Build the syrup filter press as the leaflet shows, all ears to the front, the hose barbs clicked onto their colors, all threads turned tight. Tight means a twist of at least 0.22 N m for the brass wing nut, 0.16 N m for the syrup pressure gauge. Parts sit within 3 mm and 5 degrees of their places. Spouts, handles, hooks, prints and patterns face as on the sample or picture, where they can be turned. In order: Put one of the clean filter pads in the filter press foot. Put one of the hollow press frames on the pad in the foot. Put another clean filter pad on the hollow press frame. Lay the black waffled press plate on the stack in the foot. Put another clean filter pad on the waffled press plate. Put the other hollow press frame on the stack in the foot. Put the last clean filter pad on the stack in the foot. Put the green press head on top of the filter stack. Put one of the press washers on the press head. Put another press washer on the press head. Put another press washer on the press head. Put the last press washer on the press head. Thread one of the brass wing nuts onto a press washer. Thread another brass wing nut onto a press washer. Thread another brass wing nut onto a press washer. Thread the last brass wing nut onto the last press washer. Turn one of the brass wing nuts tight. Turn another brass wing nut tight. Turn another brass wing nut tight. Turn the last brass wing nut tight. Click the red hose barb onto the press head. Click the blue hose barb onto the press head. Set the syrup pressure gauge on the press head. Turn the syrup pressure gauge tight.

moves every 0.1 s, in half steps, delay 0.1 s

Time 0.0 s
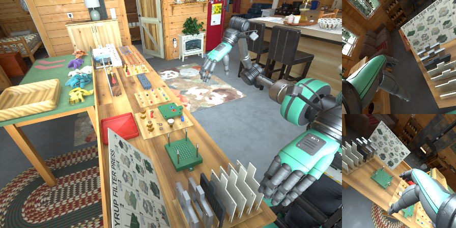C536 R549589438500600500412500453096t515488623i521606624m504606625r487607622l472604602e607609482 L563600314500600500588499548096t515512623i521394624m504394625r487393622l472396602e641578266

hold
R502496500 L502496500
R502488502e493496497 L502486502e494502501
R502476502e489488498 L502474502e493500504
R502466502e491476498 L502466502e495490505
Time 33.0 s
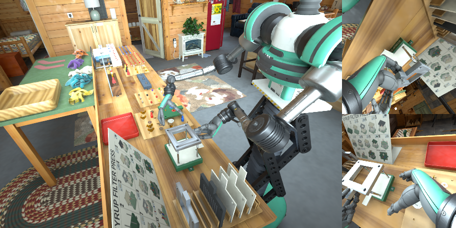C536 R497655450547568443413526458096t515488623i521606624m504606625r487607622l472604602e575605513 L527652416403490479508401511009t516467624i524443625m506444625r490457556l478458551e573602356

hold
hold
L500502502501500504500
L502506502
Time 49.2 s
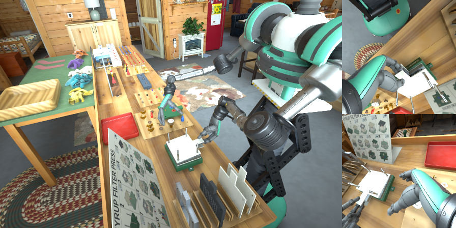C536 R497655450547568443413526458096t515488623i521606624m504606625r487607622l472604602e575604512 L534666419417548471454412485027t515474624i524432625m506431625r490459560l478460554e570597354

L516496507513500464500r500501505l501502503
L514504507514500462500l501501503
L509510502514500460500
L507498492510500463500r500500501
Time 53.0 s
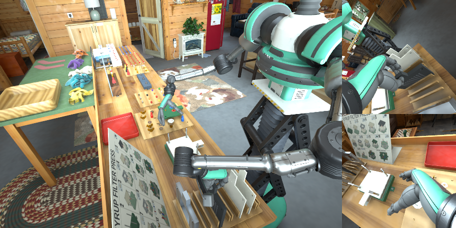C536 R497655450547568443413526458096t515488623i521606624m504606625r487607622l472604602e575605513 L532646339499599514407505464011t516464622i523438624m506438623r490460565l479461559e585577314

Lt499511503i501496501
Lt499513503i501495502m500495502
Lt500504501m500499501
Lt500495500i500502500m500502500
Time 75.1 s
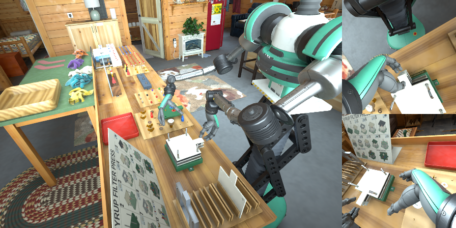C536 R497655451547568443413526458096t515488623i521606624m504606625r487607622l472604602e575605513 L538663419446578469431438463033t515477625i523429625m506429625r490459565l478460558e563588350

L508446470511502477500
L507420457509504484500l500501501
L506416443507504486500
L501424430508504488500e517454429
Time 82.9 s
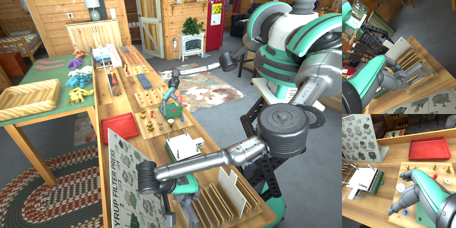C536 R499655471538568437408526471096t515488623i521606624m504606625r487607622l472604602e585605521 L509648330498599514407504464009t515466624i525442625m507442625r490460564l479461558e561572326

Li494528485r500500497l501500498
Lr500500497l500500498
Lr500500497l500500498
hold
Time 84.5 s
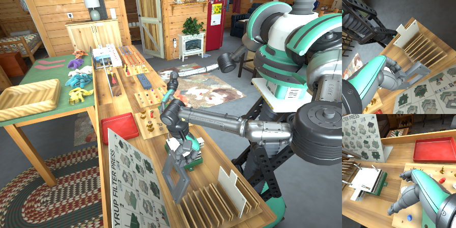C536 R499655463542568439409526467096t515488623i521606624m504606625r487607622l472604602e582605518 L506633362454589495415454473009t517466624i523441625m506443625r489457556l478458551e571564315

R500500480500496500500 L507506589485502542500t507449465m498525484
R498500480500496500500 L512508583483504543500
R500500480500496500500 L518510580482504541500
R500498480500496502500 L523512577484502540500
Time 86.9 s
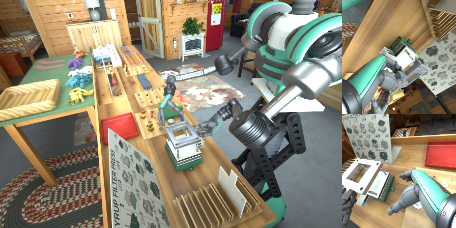C536 R497655450547568443413526459096t515488623i521606624m504606625r487607622l472604602e576605510 L527649416403490477507401511009t515467624i524442625m506442624r489457556l478458551e560599358

hold
hold
R502498500
R504498499
hold
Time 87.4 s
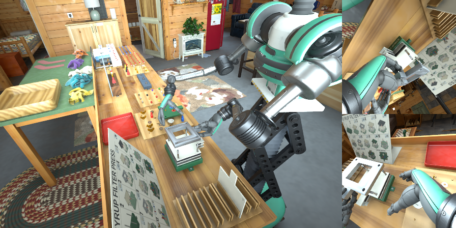C536 R498655450547568443413526459096t515488623i521606624m504606625r487607622l472604602e576605510 L527649416403490477507401511009t514467624i524443625m506442624r489457556l478458551e560599358

hold
hold
L500504502503498503500
L502510502506496507500
L504512499508496507500
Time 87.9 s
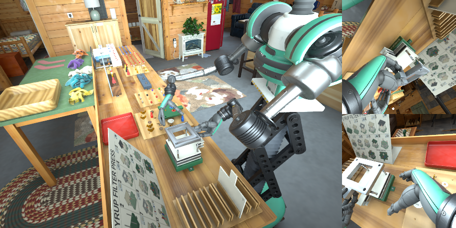C536 R498655450547568443413526459096t515488623i521606624m504606625r487607622l472604602e576605511 L527650416404489475509401509009t514467624i524443625m506442624r489457556l478458551e560600359

L504510499508498507500
L502506500
hold
hold
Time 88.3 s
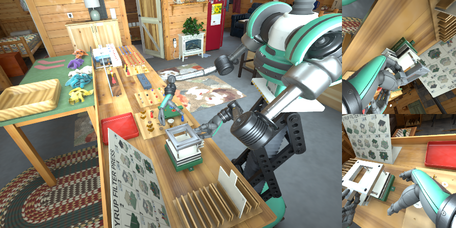C536 R498655450547568443413526459096t515488623i521606624m504606625r487607622l472604602e576605511 L527652416404489474510401505009t514467624i524443625m506442624r489457556l478458551e561601359

L500496500499500504500
Lt508449465
hold
hold
L500502500501500504500
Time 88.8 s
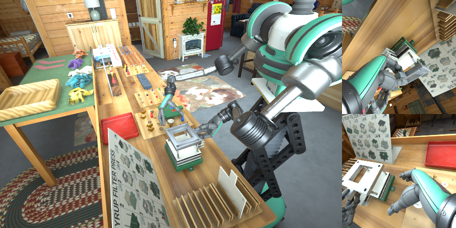C536 R498655450547568443413526459096t515488623i521606624m504606625r487607622l472604602e576605511 L527652416404488474511401505009t514467624i524443625m506442624r489457556l478458551e561601359

L500506498503500503500
L502506498502500502500
L502504500502500500500
L500502502501500496500
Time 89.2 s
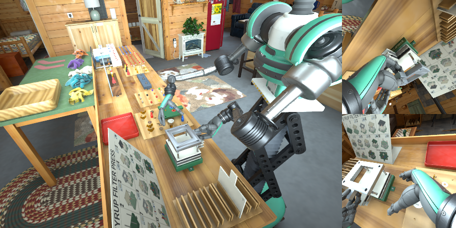C536 R498655450547568443413526459096t515488623i521606624m504606625r487607622l472604602e576605511 L527653416404489473511401503009t514467624i524443625m506442624r489457556l478458551e562601359

L500500500501500496500
hold
L500498500
hold
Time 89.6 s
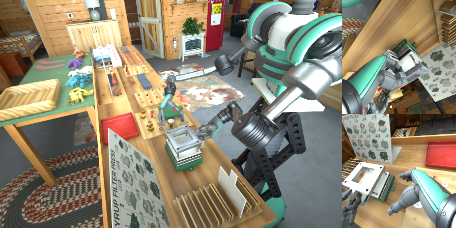C536 R498655450547568443413526459096t515488623i521606624m504606625r487607622l472604602e576605511 L527654416404492473507400502009t514467624i524443625m506442624r489457556l478458551e562601358

hold
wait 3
L500498500502500489500t503470487i497514494m499513494
L498498500506500480500t500499500i500501500m500501500
L498496498505500478500t500501500i500499500m500499500
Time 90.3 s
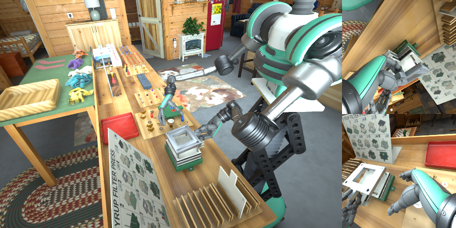C536 R498655450547568443413526459096t515488623i521606624m504606625r487607622l472604602e576605511 L527654416404501473499400500011t515468624i525442625m505442624r489457556l478458551e561600356

L495496497505500478500t499501499i500499500m501498500
L495498497507500476500t499501499i500499499
L495498497507500474500t500502500i500499500m500498500
L495498497505500474500t500508501i499493500m500492500r500502504l500501503
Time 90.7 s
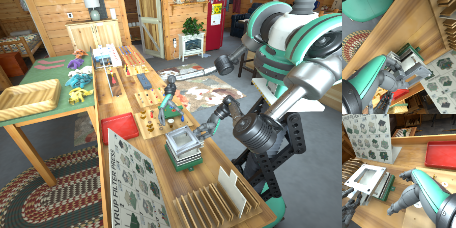C536 R498655450547568443413526459096t515488623i521606624m504606625r487607622l472604602e576605511 L526655416406520474481402495017t514469624i525438625m506438625r489457556l478458551e561598352

L496498499505500476500t501509501i500488500m500487500
L496502499507500474500i499488499m500490500r500502507l501502506
L495504497508500472500t500503500i499496500m500497500r500500504
L493506497509500467500i499501500m500502500r500500504l500500503
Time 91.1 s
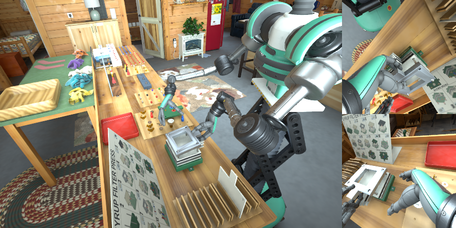C536 R498655450547568443413526459096t515488623i521606624m504606625r487607622l472604602e576605511 L525656415411539475462408490036t515478625i524426625m506427625r490459562l478461557e560595348

L494508499510500463500l500500502
L505508503512500461500i500502500r500500502
L518508508510500461500t500499500r500500502
L534510513509500465500l501500501
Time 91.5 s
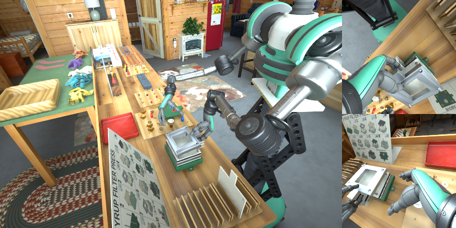C536 R498655450547568443413526459096t515488623i521606624m504606625r487607622l472604602e576605511 L527658416426564479438423483037t514481625i524429625m506429625r490459565l478461558e560593346

R500500500 L542510515508500470500r500501501
L535502509509500467500e499496496
L524494499511498465500
L520458479508498472500
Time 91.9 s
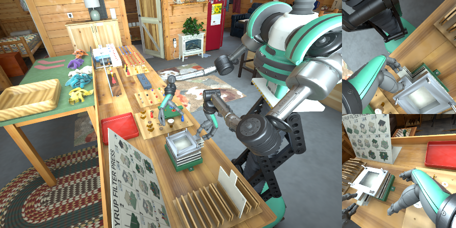C536 R498655450547568443413526459096t515488623i521606624m504606625r487607622l472604602e576605510 L535659418444582484421442478033t515477625i524429625m506429625r490460566l479461559e560593345

L522426462504498481500
L521414446502496483500
L520420434502494479500
L519438420499494476500
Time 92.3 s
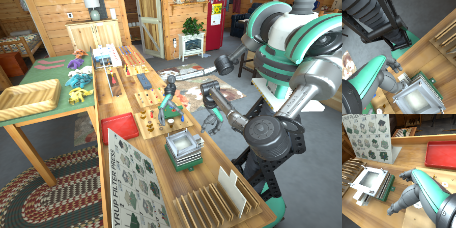C536 R498655450547568443413526459096t515488623i521606624m504606625r487607622l472604602e576605510 L540643408458590486414456474033t515477625i524429625m506429625r490460566l479461559e563586334

L517454408496494474500
L513464401496492474500
L513468399496492474500
L512472397496494472500
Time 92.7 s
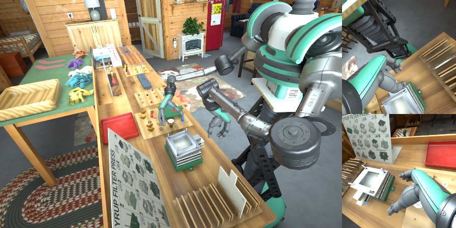C536 R498655450547568443413526459096t515488623i521606624m504606625r487607622l472604602e576605510 L545634387477596484409473470033t515477625i524429625m506429625r490460566l479461559e571577320

L514474397496494472500
L514480397496494472500
L514486397494494473500
L513496399494494475500
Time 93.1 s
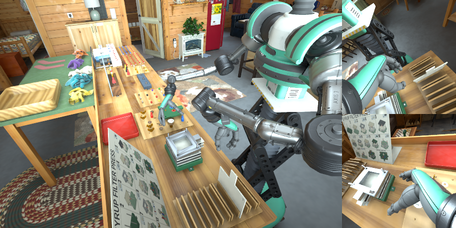C536 R498655450547568443413526459096t515488623i521606624m504606625r487607622l472604602e576605510 L549630365498598481406491467033t515477625i524429625m506429625r490460566l479461559e581569311

L511506403497494478500
L511508420496496482500
L510508443497498486500
L504504471
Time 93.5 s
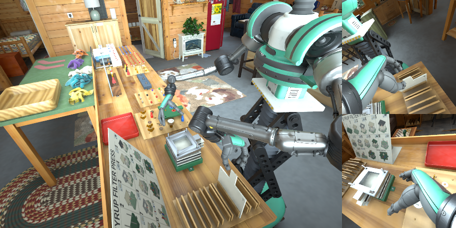C536 R498655450547568443413526459096t515488623i521606624m504606625r487607622l472604602e576605510 L551631349510597480407503464033t515477625i524429625m506429625r490460566l479461559e586566308

hold
L500500502
L500500502
hold
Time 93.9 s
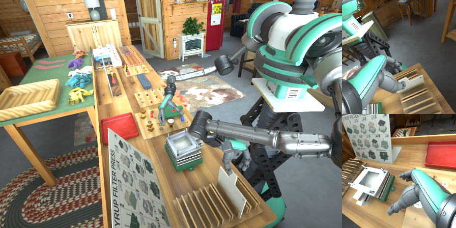C536 R498655450547568443413526459096t515488623i521606624m504606625r487607622l472604602e576605510 L552632347512597479407504464033t515477625i524429625m506429625r490460566l479461559e587565307

hold
L490502521501500504500
L477502544502502508500
L465504565502504510500
L458504579503504514500e452526531
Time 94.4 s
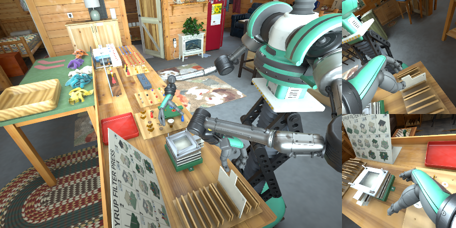C536 R498655450547568443413526459096t515488623i521606624m504606625r487607622l472604602e576605510 L548632353508598480406501465033t515477625i524429625m506429625r490460566l479461559e582569310

L455506584503504516500
L455506586505504515500
L455506586505504515500
L455504586506506517500
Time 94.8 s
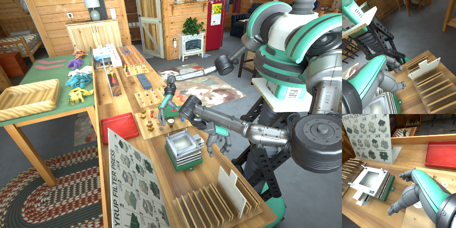C536 R498655450547568443413526459096t515488623i521606624m504606625r487607622l472604602e576605510 L538634371497598483406492468033t515477625i524429625m506429625r490460566l479461559e570575319

L455504586506506517500
L455506586505504515500
L455506586503504516500
L455506586504506518500
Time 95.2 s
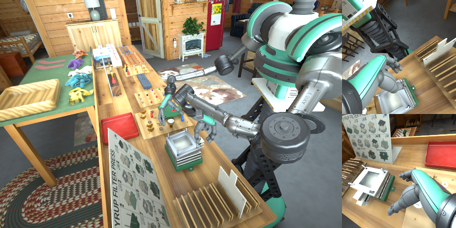C536 R498655450547568443413526459096t515488623i521606624m504606625r487607622l472604602e576605510 L527635390486598486406482471033t515477625i524429625m506429625r490460566l479461559e560580332

L455508584506506517500
L458516579505504515500e466506559
L469530562505502511500
L480546539504502507500
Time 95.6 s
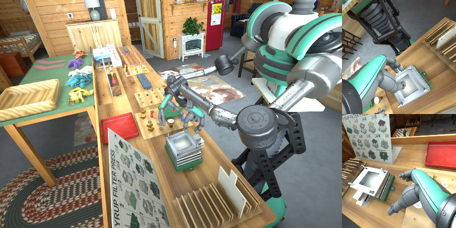C536 R498655450547568443413526459096t515488623i521606624m504606625r487607622l472604602e576605510 L517638408474596490408472473033t515477625i524429625m506429625r490460566l479461559e553583344

L490558519501502506500
L497562507
L502556500
L502546500
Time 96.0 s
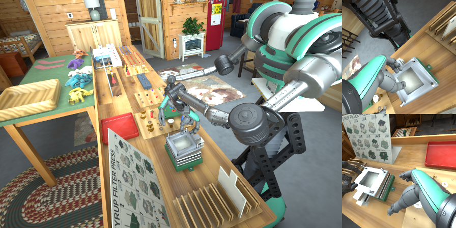C536 R498655450547568443413526459096t515488623i521606624m504606625r487607622l472604602e576605510 L515649412471595490408470474033t515477625i524429625m506429625r490460566l479461559e553586348

L502528500
hold
hold
hold
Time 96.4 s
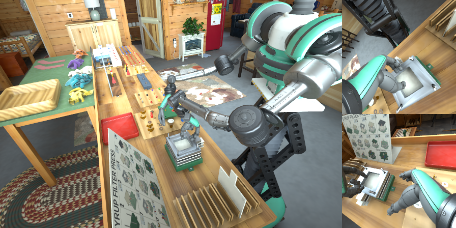C536 R498655450547568443413526459096t515488623i521606624m504606625r487607622l472604602e576605510 L515656412471595491408470474033t515477625i524429625m506429625r490460566l479461559e554588349

L500502500
L500506500502500500500
L500510500
L500510498
L500506500
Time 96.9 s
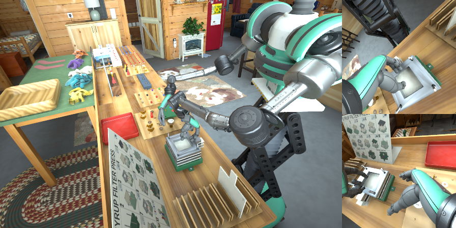C536 R498655450547568443413526459096t515488623i521606624m504606625r487607622l472604602e576605510 L515657411471595491408470474033t515477625i524429625m506429625r490460566l479461559e555589349

hold
hold
L500474500
L500444500
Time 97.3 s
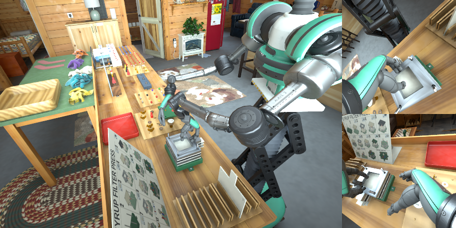C536 R498655450547568443413526459096t515488623i521606624m504606625r487607622l472604602e576605510 L515656412471595491408470474033t515477625i524429625m506429625r490460566l479461559e554588349

L500420500
L500410500500502500500
L502420500
L500442500
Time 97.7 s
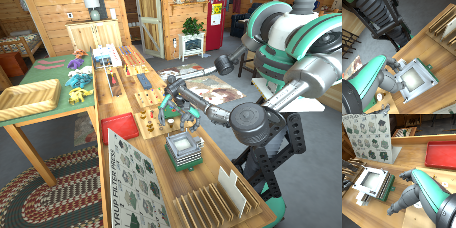C536 R498655450547568443413526459096t515488623i521606624m504606625r487607622l472604602e576605510 L515638412471595492408470475033t515477625i524429625m506429625r490460566l479461559e552583346

L500470500
hold
hold
L500500500
hold
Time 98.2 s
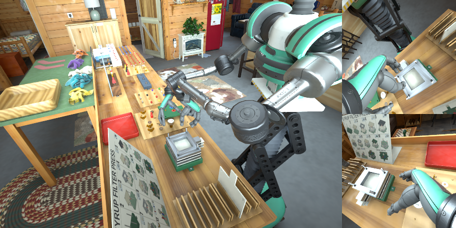C536 R498655450547568443413526459096t515488623i521606624m504606625r487607622l472604602e576605510 L515634412471595492408470475033t515477625i524429625m506429625r490460566l479461559e552582346

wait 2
L510496481499498496500e504490481
L524492458498496492500e514490462
L533490435497496488500
L540490422495496487500
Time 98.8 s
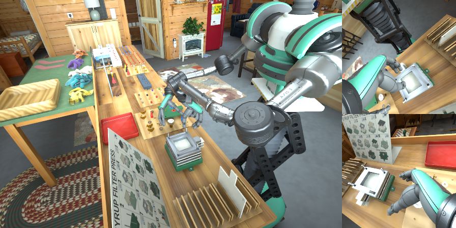C536 R498655450547568443413526459096t515488623i521606624m504606625r487607622l472604602e576605510 L520633404476597490407474473033t515477625i524429625m506429625r490460566l479461559e555580339

L545488416495496485500
L547488416495496485500
L545488414495496485500
L545488414494494483500
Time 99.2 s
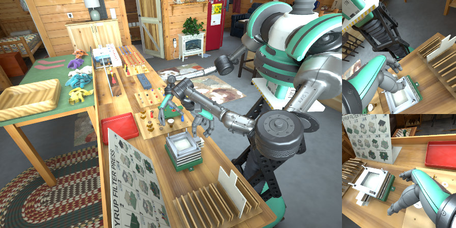C536 R498655450547568443413526459096t515488623i521606624m504606625r487607622l472604602e576605510 L530630385487598486406483471033t515477625i524429625m506429625r490460566l479461559e564577325

L545492414494494483500
L545496414497494484500
L547502414497496484500
L545506416494496483500
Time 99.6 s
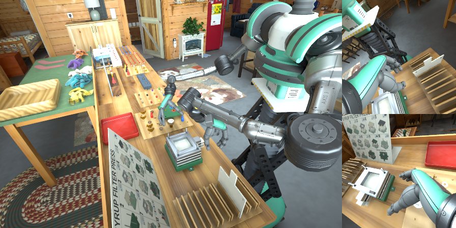C536 R498655450547568443413526459096t515488623i521606624m504606625r487607622l472604602e576605510 L541629366499599483406493467033t515477625i524429625m506429625r490460566l479461559e576572314

L544508419494494483500
L540508422495494485500
L533506435495496489500
L525506454496498493500
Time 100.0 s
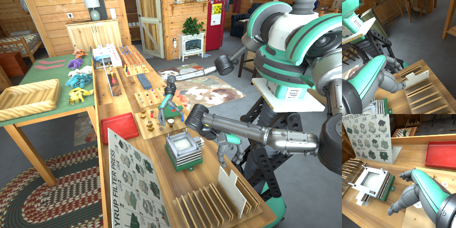C536 R498655450547568443413526459096t515488623i521606624m504606625r487607622l472604602e576605510 L550631350510597480407502464033t515477625i524429625m506429625r490460566l479461559e585566308

L513504477
L505500493500500498500
L500498500500500498500
hold
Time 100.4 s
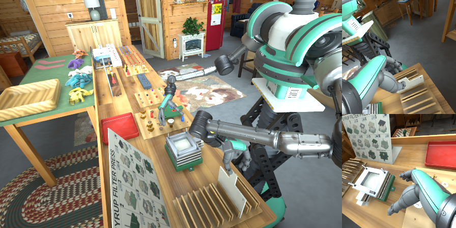C536 R498655450547568443413526459096t515488623i521606624m504606625r487607622l472604602e576605510 L552631346512597479407504464033t515477625i524429625m506429625r490460566l479461559e587565307

hold
hold
hold
L499520506t500494500i500504500m500504500
L496540511498500500500
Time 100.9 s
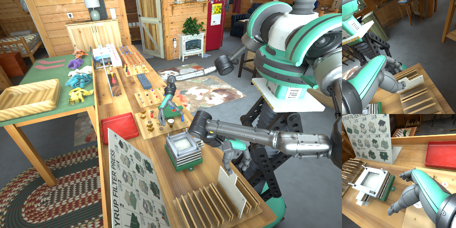C536 R498655450547568443413526459096t515488623i521606624m504606625r487607622l472604602e576605510 L552633347512597479407504463031t515476625i524430625m506430625r490460566l479461559e586566308

L497546507t500494500i500505500m500504500
L498540502i500505500m500505500e491508506
L500524500t501494498i500503499m500503499
Lt502479492i499509497m500510496r500500498l500500498
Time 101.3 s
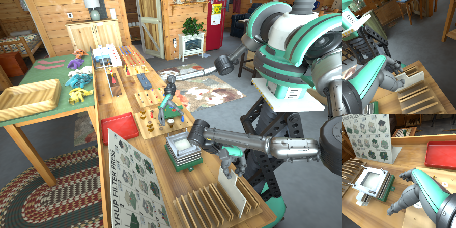C536 R498655450547568443413526459096t515488623i521606624m504606625r487607622l472604602e576605510 L551641348513597478407504463018t515469624i524436625m506436625r490460566l479461559e584569309

Lt500497499i500501500m500501500r501500500l500501500
Lt501489497i499506499m500505499r500500499l500500499
Lt502483493i499509497m500508497r500500497l501499498
Lt505468482i497518493m499517492l501499497
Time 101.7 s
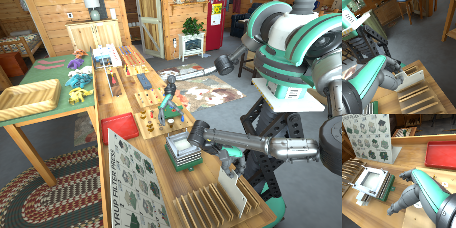C536 R498655450547568443413526459096t515488623i521606624m504606625r487607622l472604602e576605510 L551641348512597478407504463000t516458621i523443623m506443623r490460564l479461558e584569309

Lt506463474i497520490m499518489r500500497
Lt506464475m499517490r500500497l500500498
Lt507463475i498521490m499519490l500500498
Lr500500497l500499498
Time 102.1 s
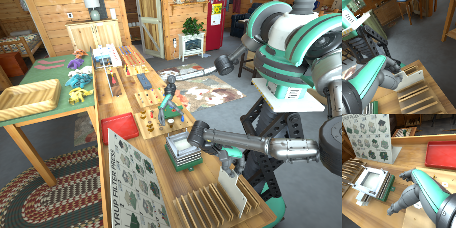C536 R498655450547568443413526459096t515488623i521606624m504606625r487607622l472604602e576605510 L551641347512597478407504464000t515456621i520444623m505444622r490460560l479460554e584569309

Lt507463474r500499497l500499498
Ll500499498
hold
L502496500r500499499l500499498
L502476502
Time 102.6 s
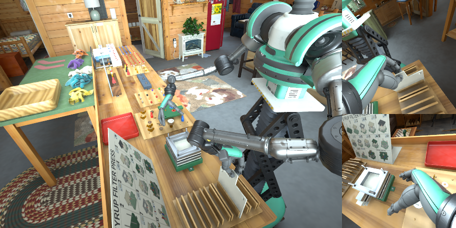C536 R498655450547568443413526459096t515488623i521606624m504606625r487607622l472604602e576605510 L551641348513597479407504464000t516457621i521444623m507444623r490459557l478459552e584569309

L501452504
L498436511r499499499
L493438522
L483458551497500505500
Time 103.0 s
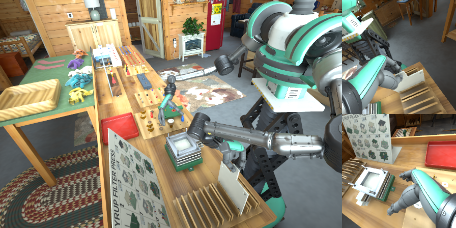C536 R498655450547568443413526459096t515488623i521606624m504606625r487607622l472604602e576605510 L551631349512597479407504464000t516456621i521444624m507444623r490458556l478458551e584566308

L474480579494502511500
L475480591491502523500i498522488m498518488r500499500
L481468592486502532500
L487462591484504538500e448502534
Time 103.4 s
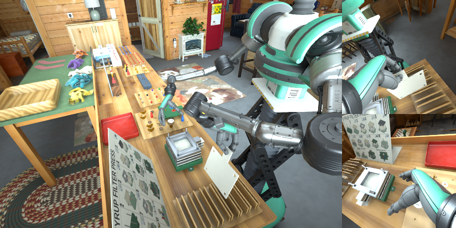C536 R498655450547568443413526459096t515488623i521606624m504606625r487607622l472604602e576605510 L545625366500596473407490465000t517455620i522443624m506445623r490457556l478458551e575571315

L487462591484504538500e433484541
L485464591484504538500t505464475i497523488m500518489e425472549
L485470591484504540500e420466565
L485482591483504543500e420460575
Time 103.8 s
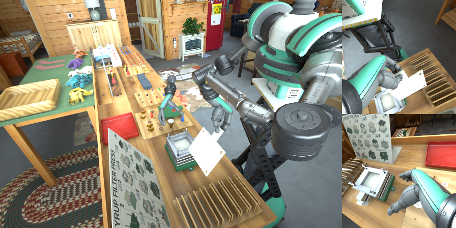C536 R498655450547568443413526459096t515488623i521606624m504606625r487607622l472604602e576605510 L541617385472588461413459471000t517455620i523443624m506444623r490457556l478458551e559566326

L486496587481502545500e424460584
L489514578482502547500e434464590
L491534570484502547500e444466598
L493554559483502545500e455482604
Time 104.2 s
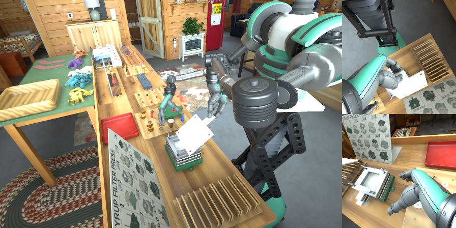C536 R498655450547568443413526459096t515488623i521606624m504606625r487607622l472604602e576605510 L537617403444566450432429482000t517456620i523443624m507444623r490457556l478458551e544558346

L492570549483502545500e470512605
L493582543484500547500
L494590540486500546500
L496590538485502544500
